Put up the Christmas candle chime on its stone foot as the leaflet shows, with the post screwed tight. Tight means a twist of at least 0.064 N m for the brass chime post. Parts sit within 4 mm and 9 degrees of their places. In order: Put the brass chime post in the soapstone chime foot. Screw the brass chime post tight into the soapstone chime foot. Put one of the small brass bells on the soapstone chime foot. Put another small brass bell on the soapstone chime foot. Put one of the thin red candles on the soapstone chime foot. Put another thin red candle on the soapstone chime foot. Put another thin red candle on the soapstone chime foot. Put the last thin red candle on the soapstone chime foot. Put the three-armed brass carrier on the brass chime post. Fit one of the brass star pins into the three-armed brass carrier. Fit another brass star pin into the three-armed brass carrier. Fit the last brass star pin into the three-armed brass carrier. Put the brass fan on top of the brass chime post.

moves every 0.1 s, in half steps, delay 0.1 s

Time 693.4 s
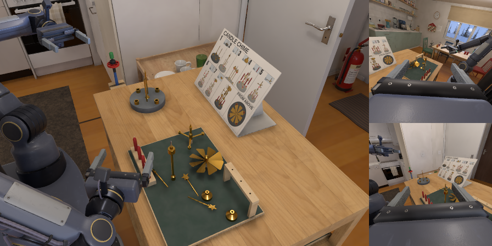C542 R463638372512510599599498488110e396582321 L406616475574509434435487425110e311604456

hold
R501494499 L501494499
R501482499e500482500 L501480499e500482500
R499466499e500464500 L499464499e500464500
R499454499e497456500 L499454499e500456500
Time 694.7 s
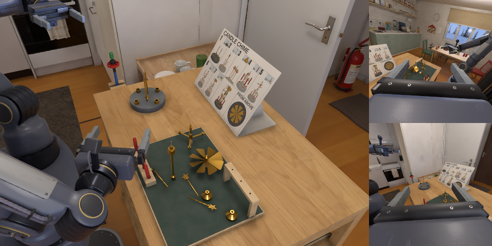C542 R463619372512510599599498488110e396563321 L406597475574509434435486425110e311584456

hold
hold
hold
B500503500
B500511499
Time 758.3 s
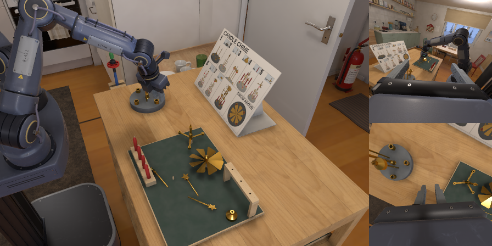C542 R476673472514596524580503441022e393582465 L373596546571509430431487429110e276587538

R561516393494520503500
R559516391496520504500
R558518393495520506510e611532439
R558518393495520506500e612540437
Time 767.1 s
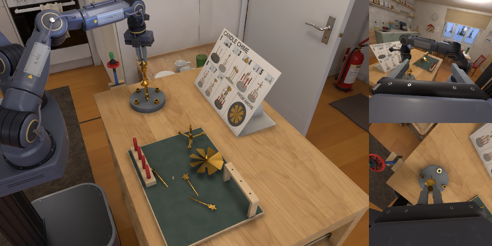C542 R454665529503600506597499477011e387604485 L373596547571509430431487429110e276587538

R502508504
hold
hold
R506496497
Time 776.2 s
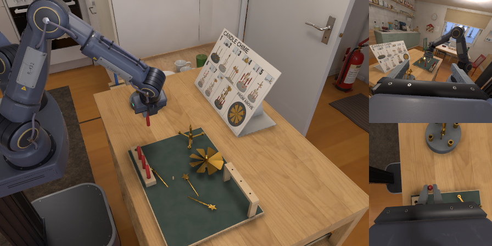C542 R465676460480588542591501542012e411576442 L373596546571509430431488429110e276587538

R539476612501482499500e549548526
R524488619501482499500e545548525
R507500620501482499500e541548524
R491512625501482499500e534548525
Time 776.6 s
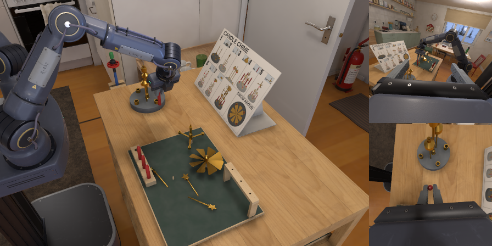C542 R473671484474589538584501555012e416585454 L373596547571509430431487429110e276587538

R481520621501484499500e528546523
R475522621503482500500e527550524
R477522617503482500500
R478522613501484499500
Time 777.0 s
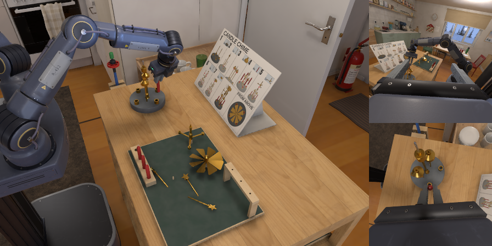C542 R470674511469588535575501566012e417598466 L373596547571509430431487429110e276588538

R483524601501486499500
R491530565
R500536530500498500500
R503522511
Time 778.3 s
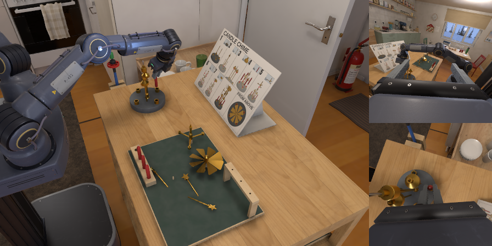C542 R465683531465588532568500573012e421615474 L373596547571509430431487429110e276588538

R506514503
R507526501
R506532503 L499502510
R502530504
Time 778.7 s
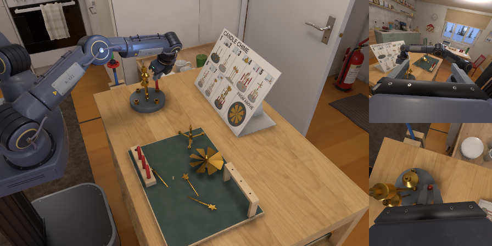C542 R466688531465588532568500573012e422617474 L373596547571509430431487429110e276587538

R502520504
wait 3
R502500504500500500510
hold
hold
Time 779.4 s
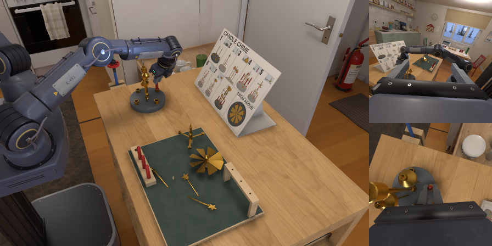C542 R466690531465588532568500573012e422618474 L373596547571509430431487429110e276587538

R502502504
hold
hold
R506492500
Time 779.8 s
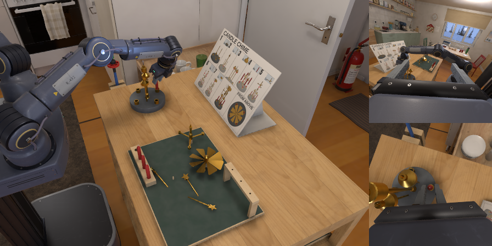C542 R466690531465588532568500573022e422618474 L373596547571509430431487429110e276587538

R512472492
R518456484
R517452478
R510454466500498500500e510446463
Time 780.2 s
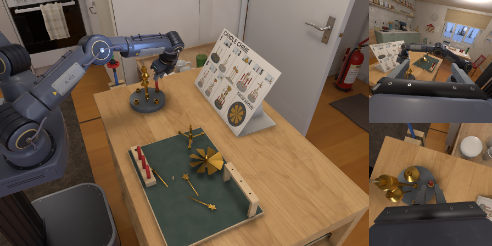C542 R469682527465588532568500573022e423614472 L373596547571509430431487429110e276587538

R498454446499492501500
R486464433499476501500
R481484423499452499500
R481498420499436499500
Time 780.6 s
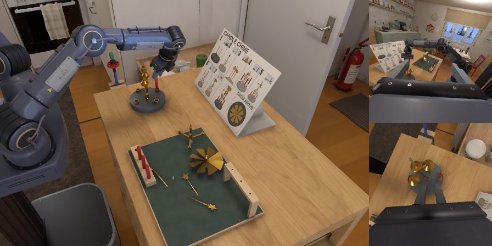C542 R468674515462588527558500582022e421606469 L373596547571509430431487429110e276587538

R482504421499430501500
R484504423499430501500 L498502511
R485504421499428501500
R485504424497430500500
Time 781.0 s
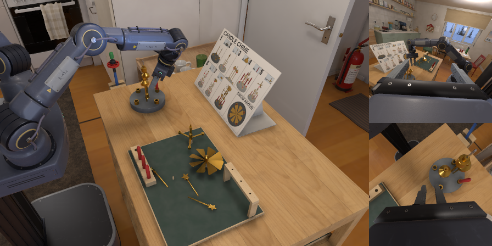C542 R464675497453588505510499599022e422602465 L373596547571509430431487429110e276587538

R488506424497428500500e500474476 L498502511
R488504424499430499500e493466478
R488504424500430500500
R491504424499428501508
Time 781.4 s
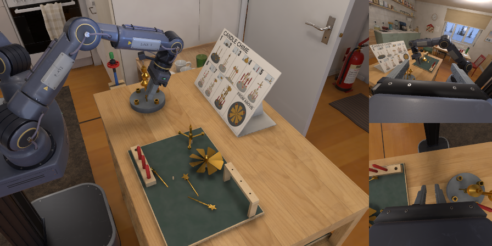C542 R462675480457588481458499591022e418598465 L373596547571509430431487429110e276587538

R493504425497428500500
R493504428499430499500
R491504427499428499500
R494504429499430499500
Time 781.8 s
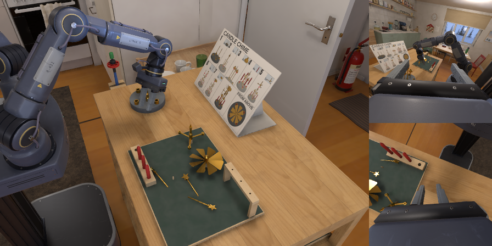C542 R460676462473588462417499556030e412589461 L373596546571509430431487429110e276587538

R496504431499430499500
R494504429499430499500e480446436
R494502432499430499500e480448430
R494502435499430499500e485452419
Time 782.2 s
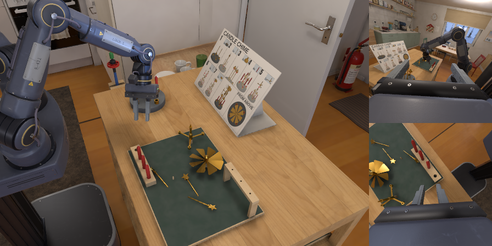C542 R459677446497588453400500506030e404578454 L373596546571509430431487429110e276587538

R494504435500432500500e489454411
R495504438500434500500e490460407
R495504441499436499500
R494514456497450500500
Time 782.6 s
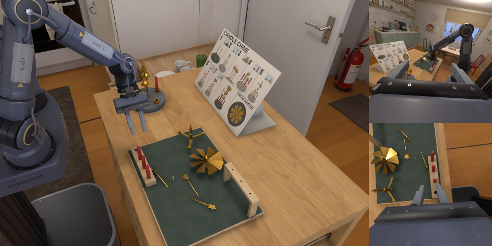C542 R459678431521588458411500455030e397568441 L373596546570509430431488429110e276587538

R494530480499474501500
R497532497500492500500
hold
R499504501500500500500
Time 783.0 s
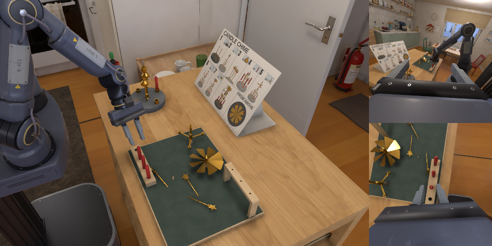C542 R458683426528588462420500440030e396567437 L373596546570509430431488429110e276587538

hold
hold
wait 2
R497502506
hold
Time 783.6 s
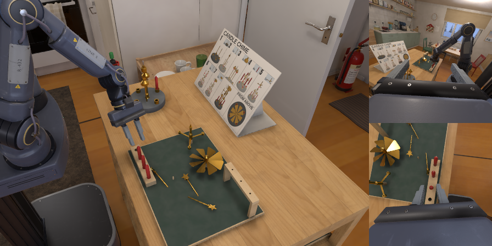C542 R458683426528588462420500440030e396567437 L373596546571509430431487429110e276587538

hold
hold
R497518503500500500497
R497534503
R497538503
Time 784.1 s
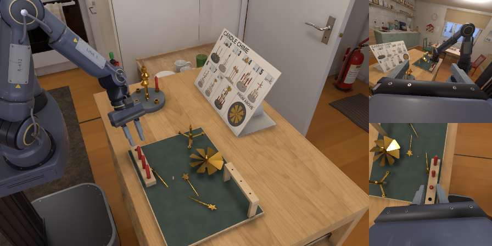C542 R457684426528588462420500440030e396568439 L373596546571509430431488429110e276587538

R499536504501500501500
R499534504
R499530504
R497520503
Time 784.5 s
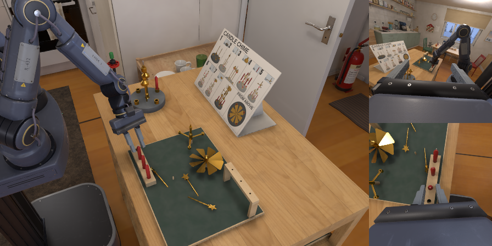C542 R457692426528588462420500440027e400572445 L373596546571509430431487429110e276587538

hold
hold
R499500504500500500497
hold
hold
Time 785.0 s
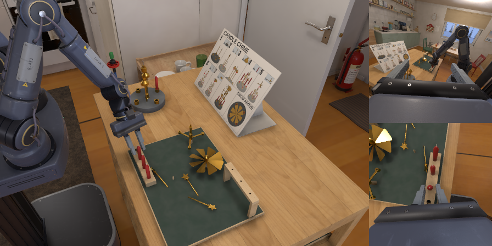C542 R457694425528588463420500440027e401573447 L373596546571509430431487429110e276587538

hold
R499502504500500500497
hold
R499502504500500500497
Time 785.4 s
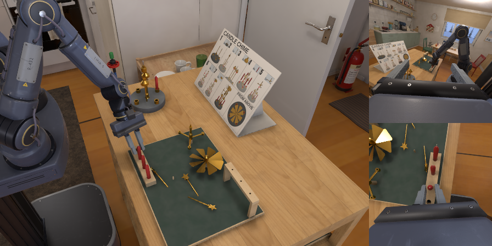C542 R457694425528588462420500440021e401573447 L373596546571509430431487429110e276587538

hold
R499500504500500500497
hold
R499502504500500500497
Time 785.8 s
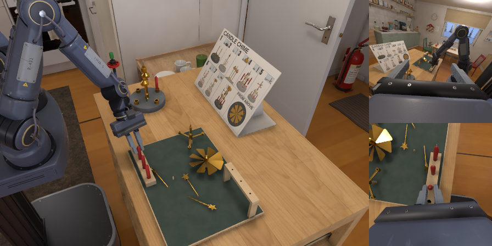C542 R457694426528588463420500440015e401573447 L373596546571509430431487429110e276587538

hold
R499502504500500500497
hold
hold
hold
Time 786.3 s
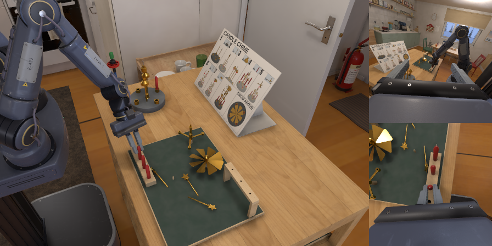C542 R457694426528588462420500440012e401573448 L373596546571509430431487429110e276587538

R499474504500500500497
R495448509500498500500
R482444538500486500500
R468448574500472500500
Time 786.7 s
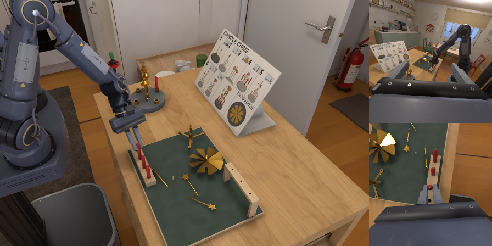C542 R457688426529588463421500439012e398570442 L373596546571509430431487429110e276587538

R456456601500462500500
R450462614500456500500e468478457
R447466617499454501500e473482462
R448466618500454500500e480486460
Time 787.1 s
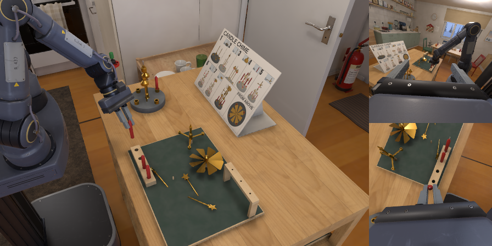C542 R448678445538588472440500420012e387565437 L373596546570509430431488429110e276587538

R456470619500454500500e490488464
R463476623500454500500e500492473
R480486631500452500500e512498490
R496498635500450500500e524504503
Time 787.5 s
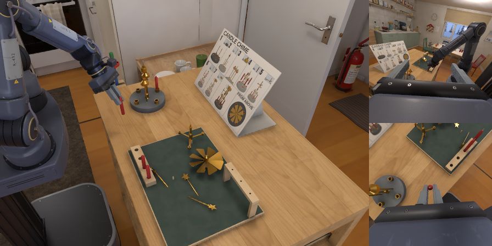C542 R437671471545588487472500404012e381564439 L373596546571509430431487429110e276587538

R511510633500452500500e536510511
R523518635501452499500e546516518 L499504513
R528520632501452499500e554520515
R530522633503452500500e561522513
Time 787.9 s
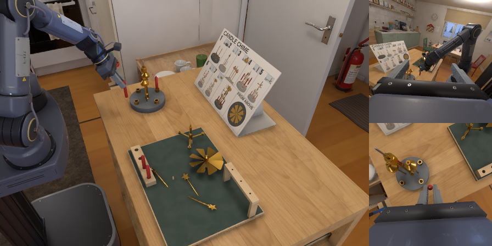C542 R438673500547588503508499400012e385570452 L373596547571509430431487429110e276587538

R527522625503456500500e561524507
R523522611501460499500e558522502
R516530569501474499500
R508536532
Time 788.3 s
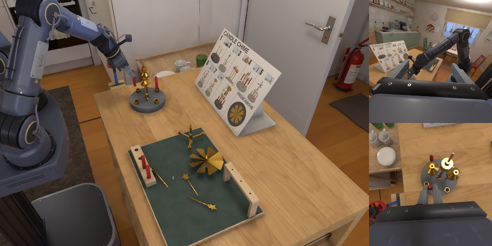C542 R442678526542589519541500409012e395581463 L373596547571509430431487429110e276587538

R503524511501498499500
hold
hold
hold
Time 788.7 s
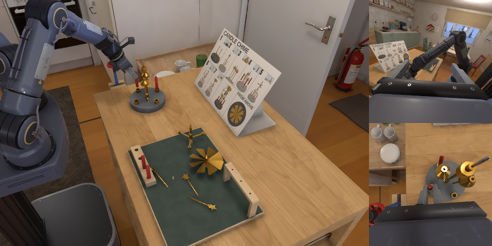C542 R443683530542588521545500411012e396584467 L373596547571509430431487429110e276587538

hold
hold
R502500504
hold
R502500504
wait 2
R503516503
R503530503
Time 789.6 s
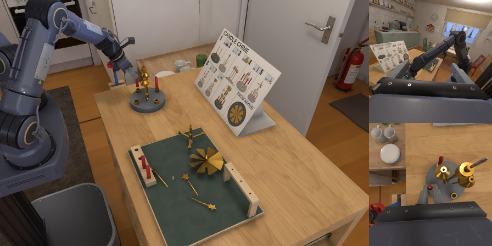C542 R443683530542588521545500411012e397584466 L373596547571509430431487429110e276587538

R502536504
R502532504
R502520504
hold
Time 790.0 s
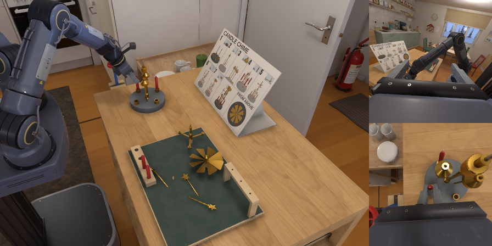C542 R444690530542588521545500411012e397588470 L373596547571509430431487429110e276587538

hold
hold
R500500503500498500510
hold
hold
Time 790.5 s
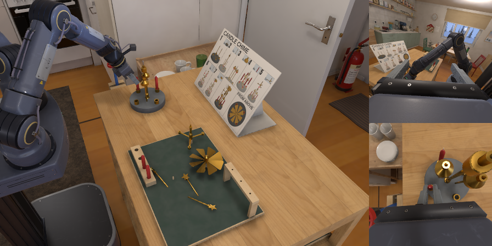C542 R444690530541588522545501411012e397587470 L373596547571509430431487429110e276587538

hold
hold
hold
R494490503
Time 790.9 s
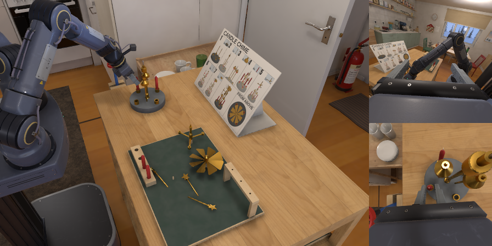C542 R444690530541588522546501411022e397587469 L373596547571509430431487429110e276587538

R486472498
R481460488499504499500
R485456475499508499500
R496464451499516499500
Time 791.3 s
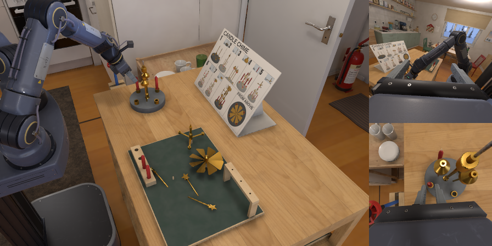C542 R441685528542588521545500411022e395584466 L373596547571509430431487429110e276587538

R513484417500528497500
R524496394500538497500e481448431 L499502510
R526496380498544496500e483452433
R526496377497546497500e491456432
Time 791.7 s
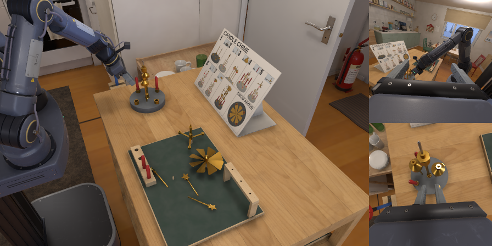C542 R443680510547588513526500404022e390576459 L373596546571509430431487429110e276587538

R527498376497546497500e499462434
R527498376498546496508
R526496377497546494500
R526496377496546496500
